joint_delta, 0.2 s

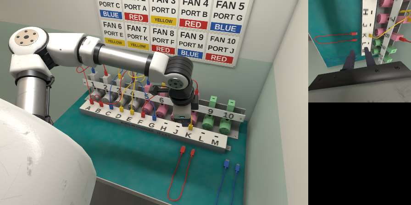R joints -44 111 86 124 86 75 -8, 668 -157 205, 29 -7 -95, 93 26 26, 29. Torso joints 645. Base. Camera 186 -260 691, 69 31 -65, 40 -92 -1

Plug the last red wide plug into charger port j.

R491492550581657448147500
